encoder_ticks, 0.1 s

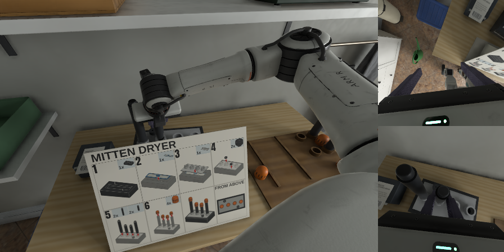R joints 100 36 -107 105 -121 74 91, 584 -185 177, 55 -14 -82, -25 -97 0, 33. L joints 115 60 -97 117 108 -98 69, 381 260 275, 0 0 -100, 20 -98 0, 128. Torso joints 392. Base. Head -32 42. Camera 141 -44 568, 63 -39 -67, -53 -85 0
3184,2462,827,3242,670,2894,3078,33,3359,2731,947,3382,3279,936,2834,128,392,0,0,2048,1684,2526

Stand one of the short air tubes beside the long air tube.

3178,2461,825,3241,664,2891,3081,0,3359,2731,947,3382,3279,936,2834,128,392,0,0,2048,1684,2526
